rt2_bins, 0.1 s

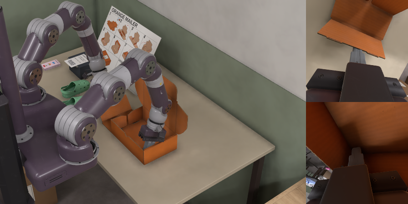R 387 -99 23, -39 -7 -92, 90 -23 -37, 0. L 437 256 55, 1 -39 -92, -98 -19 7, 0. Base. Camera -444 -1255 1349, 48 64 -60, 80 -60 0

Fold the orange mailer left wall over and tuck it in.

0 128 128 128 128 128 128 255 128 128 128 128 128 128 255 128 128 128
